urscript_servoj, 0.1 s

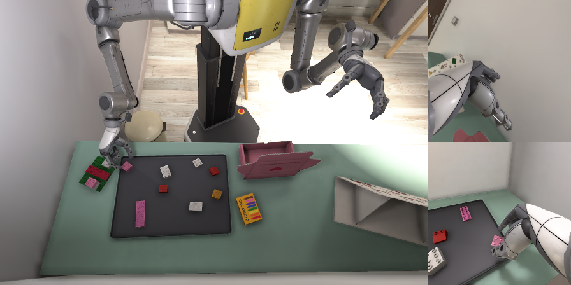R joints -60 43 13 118 -2 -25 110, 214 -626 58, 49 19 -85, 36 -93 0, 26, tips 14 21 134, 17 80 136, 7 47 80, -11 43 71. L joints 20 -7 2 144 -162 81 -112, 525 15 440, 47 -86 -20, -88 -46 -10, 104, tips 9 10 133, 25 -112 135, 6 -113 135, -11 -113 131. Torso joints 778. Base. Camera 677 -520 943, -38 25 -89, 47 88 5
servoj([-1.0443, 0.7428, 0.2254, 2.0509, -0.0297, -0.4302, 1.9172]) # right
rq_move(191) # right
set_thumb([0.014, 0.021, 0.134]) # right
set_index([0.017, 0.080, 0.136]) # right
set_middle([0.007, 0.047, 0.080]) # right
set_ring([-0.011, 0.043, 0.071]) # right
servoj([0.3535, -0.1142, 0.0412, 2.5103, -2.8260, 1.4223, -1.9609]) # left
rq_move(0) # left
set_thumb([0.009, 0.010, 0.133]) # left
set_index([0.025, -0.112, 0.135]) # left
set_middle([0.006, -0.113, 0.135]) # left
set_ring([-0.011, -0.113, 0.131]) # left
set_torso([0.778])
set_base([0.000, 0.000, 0.0000])

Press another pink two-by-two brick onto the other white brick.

servoj([-1.0247, 0.7362, 0.2161, 2.0260, -0.0314, -0.4216, 1.9090]) # right
rq_move(192) # right
set_thumb([0.014, 0.022, 0.134]) # right
set_index([0.016, 0.080, 0.136]) # right
set_base([0.000, 0.000, 0.0003])
